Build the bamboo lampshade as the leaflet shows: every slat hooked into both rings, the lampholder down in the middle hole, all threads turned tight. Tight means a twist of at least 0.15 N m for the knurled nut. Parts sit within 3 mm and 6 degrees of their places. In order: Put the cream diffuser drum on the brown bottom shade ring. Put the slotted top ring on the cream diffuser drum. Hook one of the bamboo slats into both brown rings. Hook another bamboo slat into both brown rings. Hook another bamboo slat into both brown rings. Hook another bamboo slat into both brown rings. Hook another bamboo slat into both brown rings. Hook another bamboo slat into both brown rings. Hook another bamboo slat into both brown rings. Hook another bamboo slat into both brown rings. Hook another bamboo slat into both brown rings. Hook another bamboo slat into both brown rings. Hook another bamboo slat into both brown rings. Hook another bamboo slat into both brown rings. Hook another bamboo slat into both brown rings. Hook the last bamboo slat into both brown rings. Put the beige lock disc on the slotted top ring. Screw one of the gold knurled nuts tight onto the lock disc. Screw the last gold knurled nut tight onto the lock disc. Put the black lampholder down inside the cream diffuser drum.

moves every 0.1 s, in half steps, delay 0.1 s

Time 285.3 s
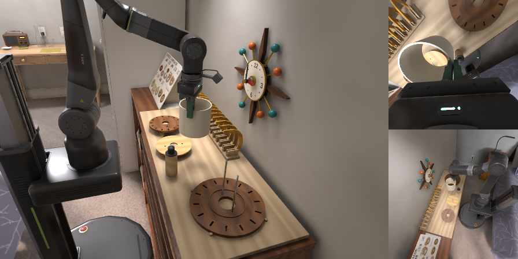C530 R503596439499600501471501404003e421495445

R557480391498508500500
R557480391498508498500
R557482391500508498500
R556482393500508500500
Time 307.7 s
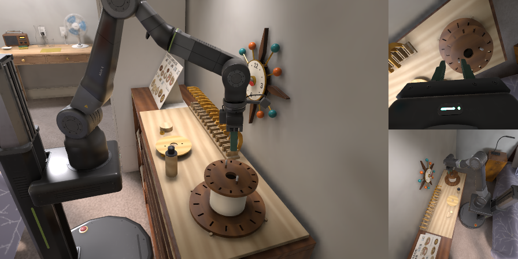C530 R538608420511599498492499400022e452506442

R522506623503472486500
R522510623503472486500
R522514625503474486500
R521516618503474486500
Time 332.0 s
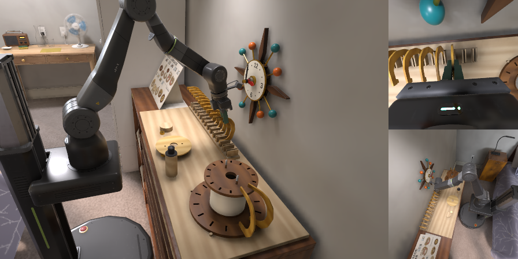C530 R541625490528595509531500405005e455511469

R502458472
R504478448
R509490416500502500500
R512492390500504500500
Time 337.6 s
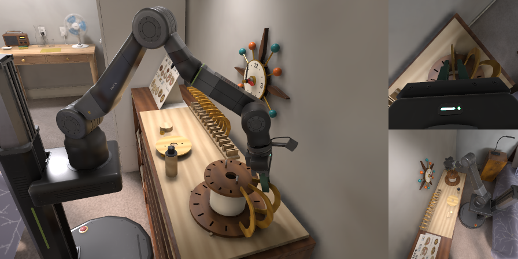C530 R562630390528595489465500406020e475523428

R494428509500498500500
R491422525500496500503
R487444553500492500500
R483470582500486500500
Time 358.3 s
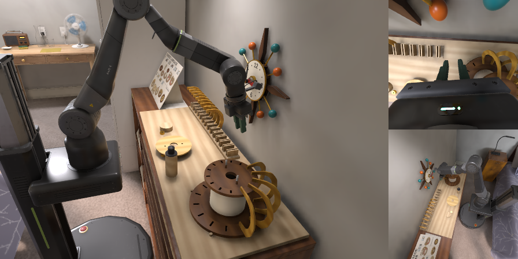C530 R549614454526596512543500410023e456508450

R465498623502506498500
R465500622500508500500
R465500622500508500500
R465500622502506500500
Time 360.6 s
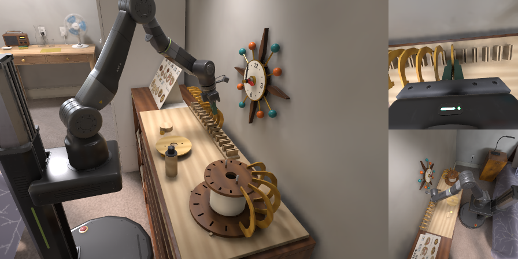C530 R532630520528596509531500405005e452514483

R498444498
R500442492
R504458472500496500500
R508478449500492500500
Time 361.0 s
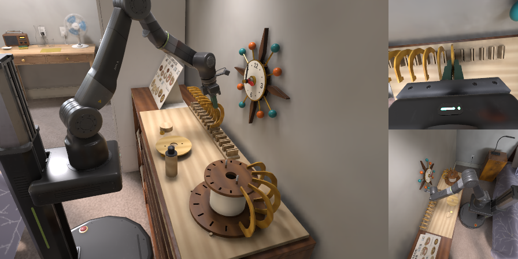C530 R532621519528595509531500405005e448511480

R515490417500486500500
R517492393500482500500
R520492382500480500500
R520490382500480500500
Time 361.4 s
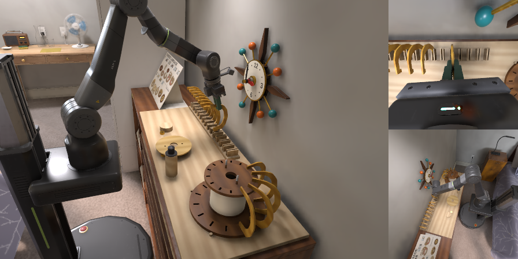C530 R535618503527596512540500408004e448507471

R522492382500480500500
R522492380498478500500
R522490380498476500500
R522490382500476500500
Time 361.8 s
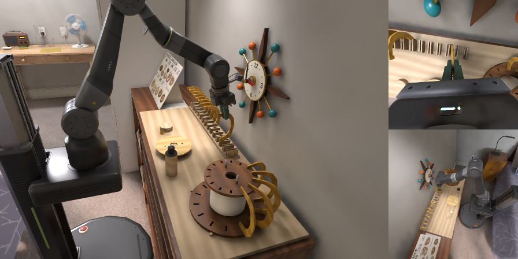C530 R540616477525595516554500416004e450506459

R522490382500476500500
R523490384498474500500
R525496387498472500500
R524508391500472500500
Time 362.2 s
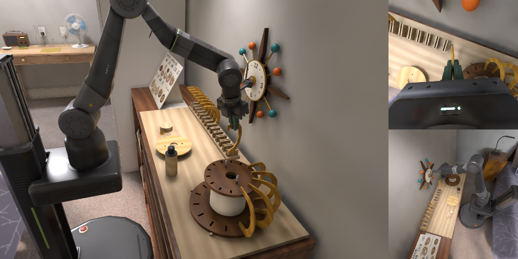C530 R545614451521595521569500428004e455507448

R520524402500476500500
R515538417498480500500
R508540438498486500500
R504536460500492498500
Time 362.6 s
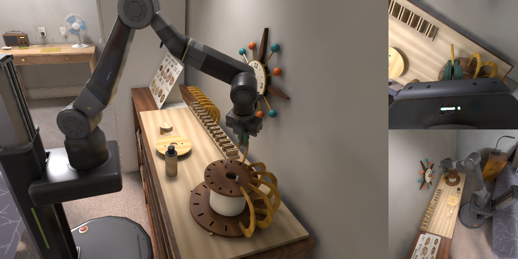C530 R550619430517596524581501441004e464513438

R500530482
R499522494
R498512502498500500500
hold
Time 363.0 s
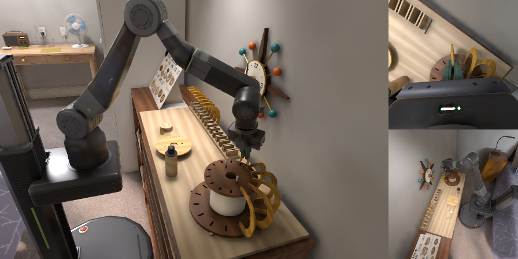C530 R551626424517595525583500444004e469516435

hold
hold
R498500500
R498502500
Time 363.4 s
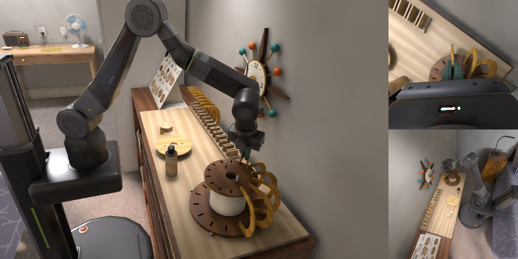C530 R551627424517596525583500445004e469517435

R498504502
R498506502
R498508502
R498508502
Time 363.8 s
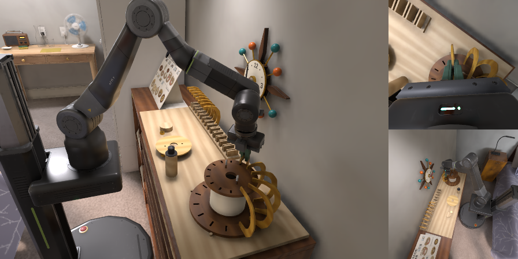C530 R551628424516596525583500445004e470517435

R498506502
R498506502
R498506500
R498506500
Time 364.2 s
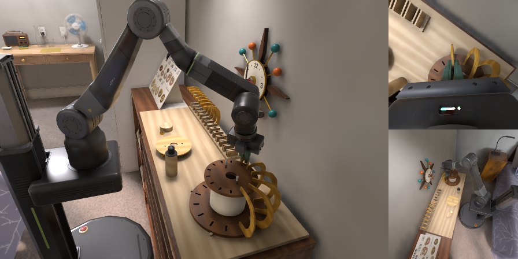C530 R551630424516596525583500445004e471518434

hold
hold
R498498502
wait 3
R498498500500500500515
hold
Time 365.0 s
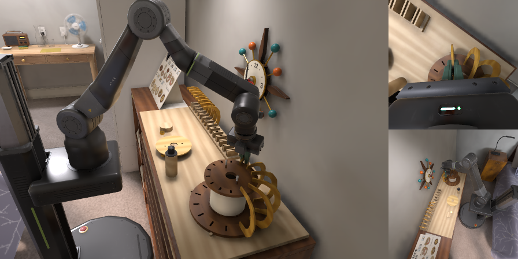C530 R551630424517596525583500445004e471518434

hold
hold
R498492502
R498476502
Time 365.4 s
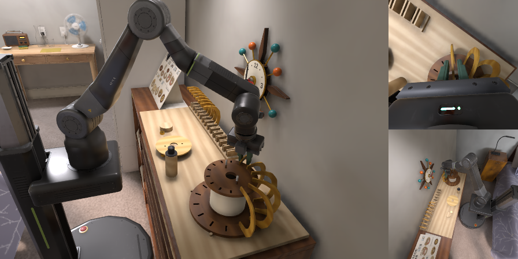C530 R551630424516596525583500444019e471518434

R495452505
R494428509
R493424523500504500503
R488444551500510500500
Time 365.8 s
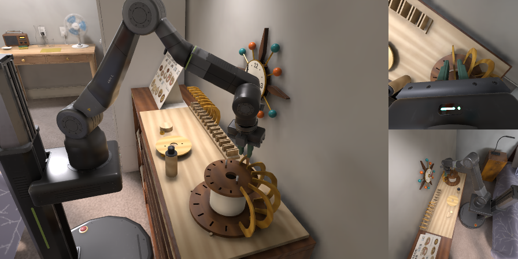C530 R551619425517595525583500444019e464513436

R482470578500514500500
R477488605500518500500
R474498619500522500500
R471500625500522500500
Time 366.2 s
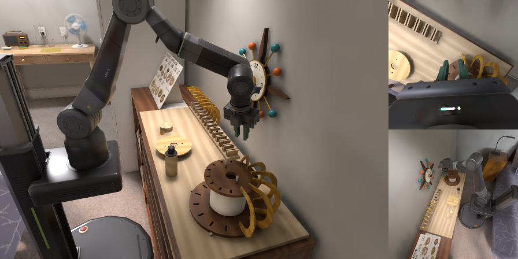C530 R547613444519596522576500435022e456508446

R471498625500522500500
R471498623500522500500
R471500623502522500500
R473500623502522500500
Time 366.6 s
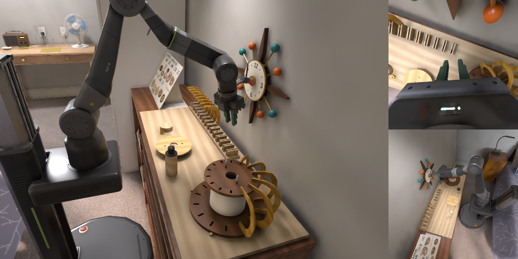C530 R542614467522596519565500424022e451506455

R473500623500524500500
R471500623500524500500
R471500623502522498500
R471500623502522498500
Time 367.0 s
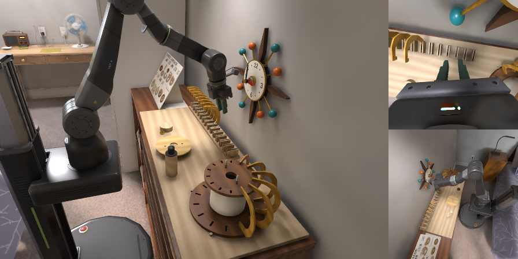C530 R535614498525596514549500413022e446506469

R472500617502522500500
R474500607502520500500
R478510587500516500500
R486528560500512500500
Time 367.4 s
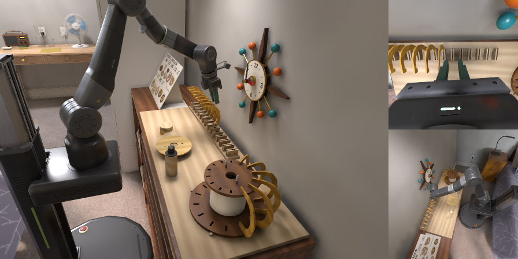C530 R530614520527596511536500407022e445508478

R491548535
R495558513502502498500
R498556502
R499544496
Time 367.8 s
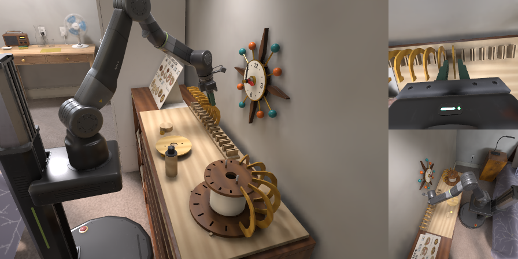C530 R528624530528596509531500405022e448513486

R499526496500500500478
R498510498
hold
R498498498
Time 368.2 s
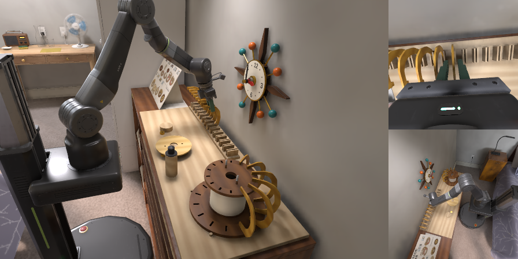C530 R528631529528596509531500405022e450516488

hold
hold
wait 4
R499498496
R501498494
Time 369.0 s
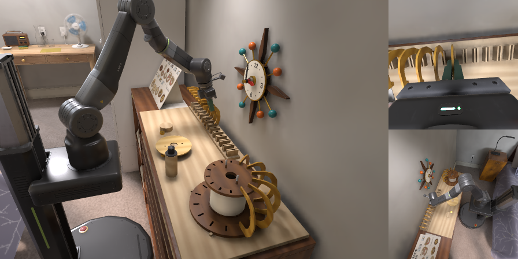C530 R528631529528596509531500405005e450516488

hold
R498498498500500500500
hold
hold
R498484498
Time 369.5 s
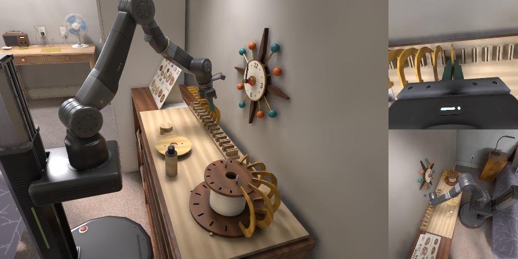C530 R529631529528596509531500405005e450515488

R498464498
R499448496
R499442494500498500500
R501456476500492500500
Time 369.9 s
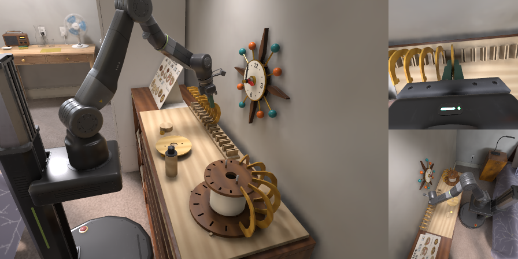C530 R528624529528596509531500405005e448513485

R504478450500484500500
R508492418500474500500
R509496394500464500500
R508498379500460500500
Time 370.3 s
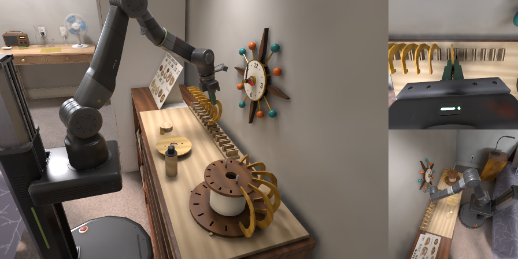C530 R530618516526596513545500411005e446508474

R511498376500460500500
R511500376500458500500
R510500378498458500500
R510498378498460500500
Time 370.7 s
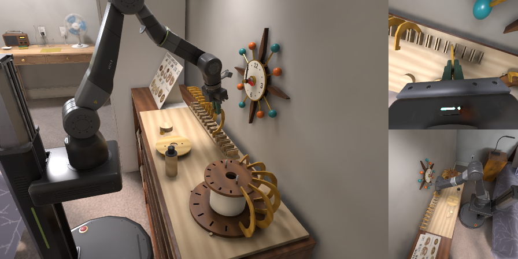C530 R533618489521595522570501429005e448505461

R510498378498460500500
R512500378500460500500
R512502378500462500500
R514504378498464500500
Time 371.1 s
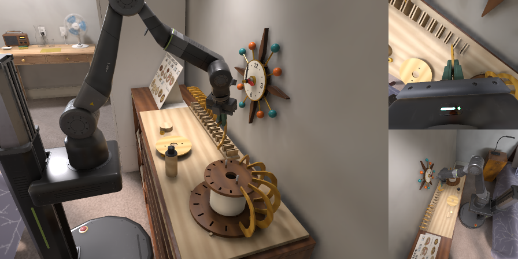C530 R535618466515595526586500450005e452506452

R514508380498464500500
R510514390498466500500
R507516405498472500500
R504518429500478500500
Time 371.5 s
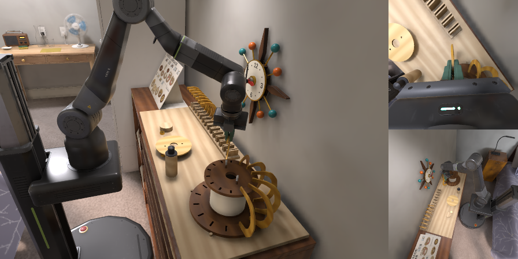C530 R538621440507595529597500474005e460510441

R502518451500484500500
R499520473
R498520491498498500500
R498514500
